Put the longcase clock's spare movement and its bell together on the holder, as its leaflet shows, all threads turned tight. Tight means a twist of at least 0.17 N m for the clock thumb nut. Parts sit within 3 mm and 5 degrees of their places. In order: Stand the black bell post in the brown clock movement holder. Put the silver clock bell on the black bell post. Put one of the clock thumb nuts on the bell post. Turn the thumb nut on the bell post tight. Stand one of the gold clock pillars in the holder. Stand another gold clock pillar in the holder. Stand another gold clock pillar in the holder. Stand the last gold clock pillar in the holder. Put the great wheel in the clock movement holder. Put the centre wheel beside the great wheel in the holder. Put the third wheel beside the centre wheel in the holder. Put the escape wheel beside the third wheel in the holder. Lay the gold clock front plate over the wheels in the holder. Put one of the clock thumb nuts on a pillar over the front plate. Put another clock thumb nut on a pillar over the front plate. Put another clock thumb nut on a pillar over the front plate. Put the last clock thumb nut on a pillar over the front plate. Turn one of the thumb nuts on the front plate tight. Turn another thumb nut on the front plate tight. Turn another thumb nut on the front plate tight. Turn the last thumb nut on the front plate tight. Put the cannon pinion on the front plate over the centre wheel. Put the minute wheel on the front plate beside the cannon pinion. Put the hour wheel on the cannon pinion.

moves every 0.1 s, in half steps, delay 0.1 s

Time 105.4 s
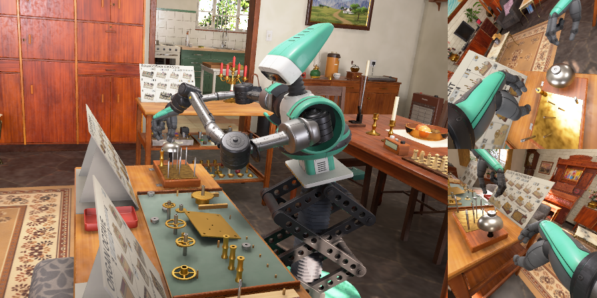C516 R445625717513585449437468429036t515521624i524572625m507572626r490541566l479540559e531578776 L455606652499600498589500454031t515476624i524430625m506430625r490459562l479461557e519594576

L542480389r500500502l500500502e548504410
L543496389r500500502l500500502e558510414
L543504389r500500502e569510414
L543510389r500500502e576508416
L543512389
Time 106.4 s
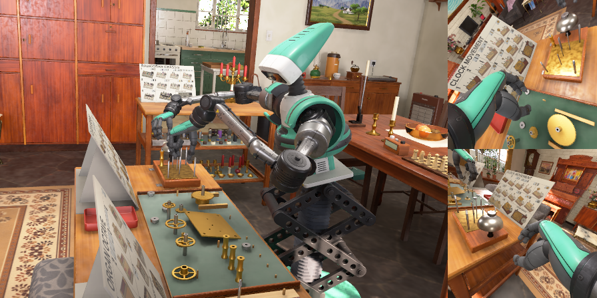C516 R445625717513585449437468429036t515521624i524572625m507572626r490541566l479540559e531577776 L476608598499600500589501454031t515476624i524430625m506430625r490460566l478461559e555594540

L542514391
L542514391
L544512391
L545512393500502500500e597390500
L542512391e584402512
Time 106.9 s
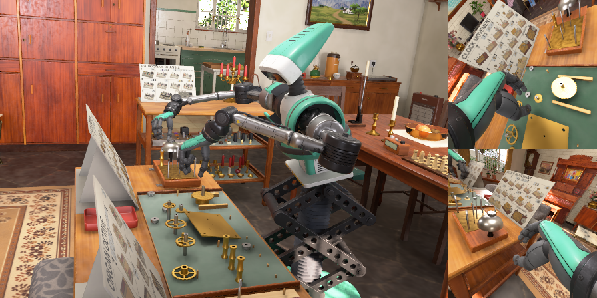C516 R445625717513585449437468430036t515521624i524572625m507572626r490541566l479540559e531577776 L489612567500600500588500453031t515476625i524430625m506430625r490460566l478461559e589570531

L542512389e567426518
L544514391e550450517
L544512391
L544514391499500498500
L544518391
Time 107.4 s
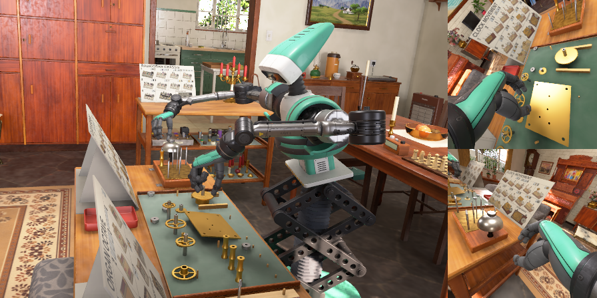C516 R445625717513585449437468430036t515521624i524572625m507572626r490541566l479540559e531577776 L499615542499600500589501454031t515476625i524430625m506430625r490460566l478461559e601558535

L542518391
L542520396
L541522400
L535526415501500497500
L527528434
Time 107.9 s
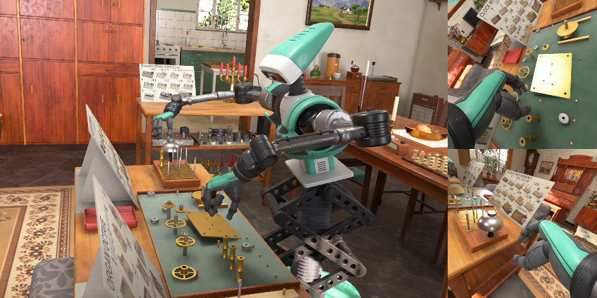C516 R445625717513585449437468429036t515521624i524572625m507572626r490541566l479540559e531577775 L510620515499600501589501454031t515476625i524430625m506430625r490460566l478461559e605559535

L515530461
L506528481
L503518495
L502506499498500501500
L500500500
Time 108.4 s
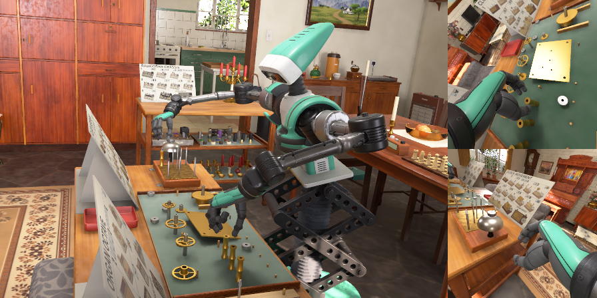C516 R445625717513585449437468429036t515521624i524572625m507572626r490541566l479540559e531577776 L513627507500600501589500454031t515476625i524430625m506430625r490460566l478461559e603562534

hold
hold
hold
L502514499
L501528497
L501532497
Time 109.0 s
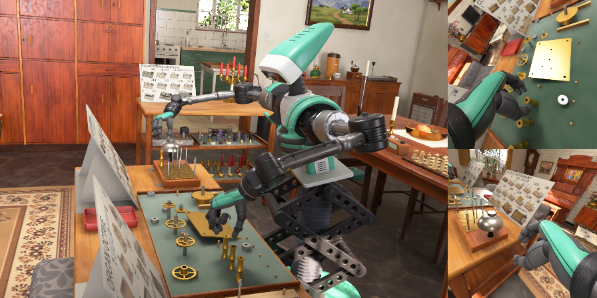C516 R445625717513585449437468429036t515521624i524572625m507572626r490541566l479540559e531577775 L513629507500600501589500454031t515476625i524430625m506430625r490460566l478461559e603562534

L499524498
L500520500
L501516502
L502510499
hold
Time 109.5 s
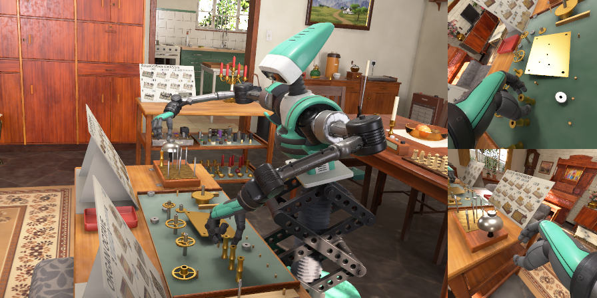C516 R445625717513585449437468429036t515521624i524572625m507572626r490541566l479540559e531577775 L513634507500600501589500454031t515476625i524430625m506430625r490460566l478461559e601564533

L500500500
hold
hold
hold
Lt500495500i500504500m500505500
hold
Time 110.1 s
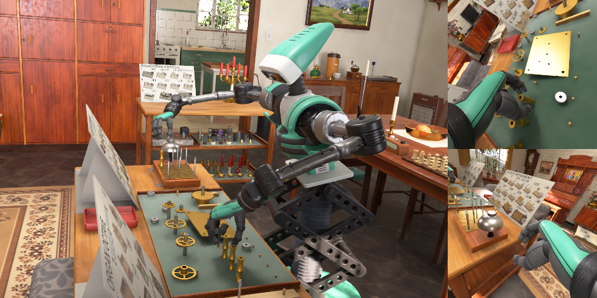C516 R445625717513585449437468429036t515521624i524572625m507572626r490541566l479540559e531577775 L513635507500600501589500454031t515476625i524430625m506430625r490460566l478461559e601564533

Lt500495500i500504500m500505500
Lt500495500i500504500m500506500
Lt500496500i500504500m500505500
Lt500496500i500504500m500506500
Lt500495500i500504500m500506500
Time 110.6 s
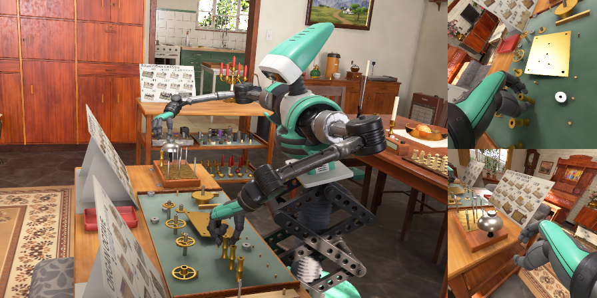C516 R445625717513585449437468429036t515521624i524572625m507572626r490541566l479540559e531577775 L513635507500600501589500454014t515468625i524438625m506440626r490460566l478461559e601564533

Lt499500500i500504501m500506500
Li500504500m500500499
Li500506500
Lt500496499i500502499m500502499
Lt501491498i499503499m500505499
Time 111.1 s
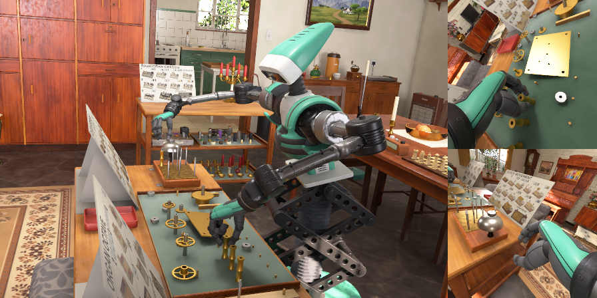C516 R445625717513585449437468429036t515521624i524572625m507572626r490541566l479540559e531577775 L513635507500600501589500454012t514469625i524442626m506442625r490460566l478461559e601564533

Lt501490497i499503498m500506498r500500497l500500497
Lt501491498l501500497
L500494500i499504499r500500497
L500484500m500504499r500500497l501499498
L502474499i499505499l500500498
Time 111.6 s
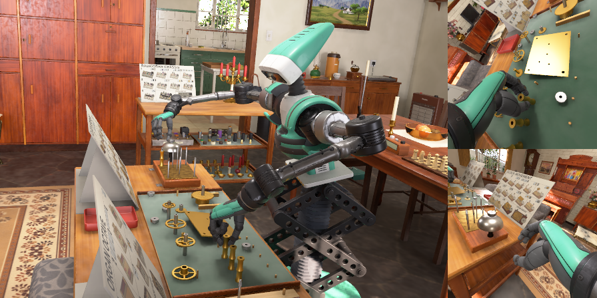C516 R445625717513585449437468429036t515521624i524572625m507572626r490541566l479540559e531577775 L513634507500600501589500454010t515467625i524442626m506443625r490460562l479460556e601564533

L500468500r500500497l500500498
L497462509t500491497i499505498m500505498l500500498
L491458524t500489497r500499498l500499498
L483458544i499505498m499506497r500499498l500499498
L473460566
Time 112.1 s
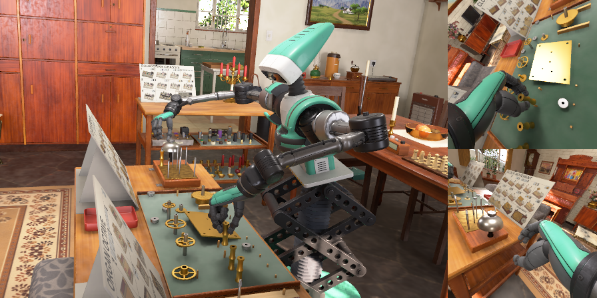C516 R445625717513585449437468429036t515521624i524572625m507572626r490541566l479540559e531577775 L512625510500600501589500454009t515467625i524442626m507444626r490460559l479460553e603562534

L467466585r500499498l500499498
L462470595
L459474600
L458476602r499498499
L458478602500500500500
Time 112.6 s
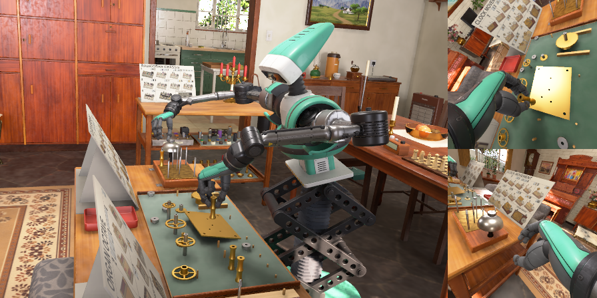C516 R445625717513585450437468429036t515521624i524572625m507572626r490541566l479540559e531577775 L501617535500600500589500454009t515467625i524442625m506444625r490458556l478458551e602559535

L458480602
L458482602
L458482602
L458482602
L458482602
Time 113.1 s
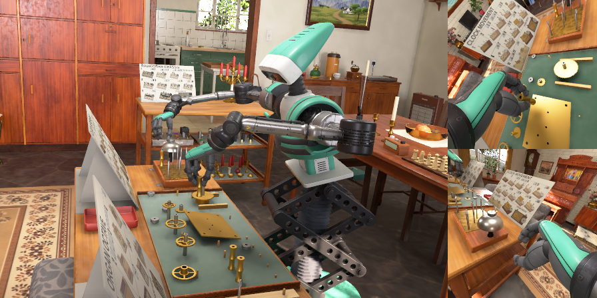C516 R445625717513585450437468429036t515521624i524572625m507572626r490541566l479540559e531577775 L491613559501600500589499454009t515467625i524442625m506444625r490457556l478458551e595565532

L458484602503498501500
L458482602
L458482602
L458482604
L458482604
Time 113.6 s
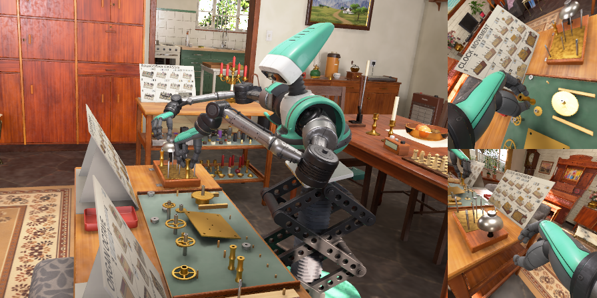C516 R445625717513585450437468429036t515521624i524572625m507572626r490541566l479540559e531577775 L480608586501600501589500454009t515467625i524442625m506444625r490457556l478458551e571587533

L458482604
L458484602
L458486604
L458490602
L459492600
